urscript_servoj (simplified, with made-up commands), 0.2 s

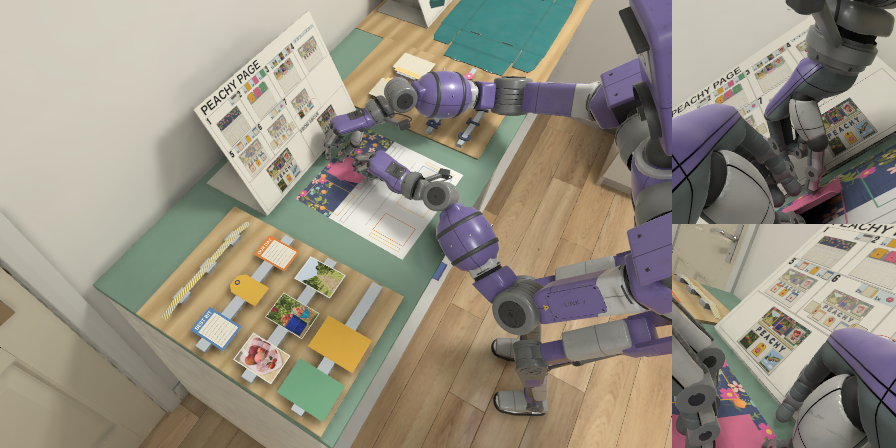R joints 80 38 -40 75 68 -38 -4, 709 -191 23, 31 33 -89, 87 29 41, 8, tips 16 30 125, 15 63 126, 6 44 75, -10 40 66. L joints 64 -1 -48 86 -22 -37 48, 632 -152 27, 63 -33 -71, -66 27 -71, 13, tips 15 -32 125, 24 -60 126, 6 -60 126, -10 -41 63. Torso joints 363. Base. Camera 581 652 947, 8 -56 -82, -99 -15 0
right: servoj([1.3895, 0.6673, -0.7020, 1.3050, 1.1923, -0.6676, -0.0618])
right: rq_move(233)
right: set_thumb([0.016, 0.030, 0.125])
right: set_index([0.015, 0.063, 0.126])
right: set_middle([0.006, 0.044, 0.075])
right: set_ring([-0.010, 0.040, 0.066])
left: servoj([1.1227, -0.0095, -0.8464, 1.5043, -0.3837, -0.6473, 0.8331])
left: rq_move(220)
left: set_thumb([0.015, -0.032, 0.125])
left: set_index([0.024, -0.060, 0.126])
left: set_middle([0.006, -0.060, 0.126])
left: set_ring([-0.010, -0.041, 0.063])
set_torso([0.363])
set_base([0.000, 0.000, 0.0000])

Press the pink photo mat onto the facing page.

right: servoj([1.3895, 0.6650, -0.7020, 1.2942, 1.2133, -0.6659, -0.0889])
right: rq_move(227)
right: set_thumb([0.015, 0.028, 0.125])
right: set_index([0.015, 0.064, 0.126])
right: set_middle([0.006, 0.043, 0.075])
left: servoj([1.1229, -0.0093, -0.8465, 1.5046, -0.3827, -0.6477, 0.8328])
left: rq_move(203)
left: set_thumb([0.015, -0.027, 0.124])
left: set_index([0.024, -0.061, 0.126])
left: set_middle([0.006, -0.062, 0.126])
left: set_ring([-0.010, -0.041, 0.064])
set_base([0.000, 0.000, 0.0002])
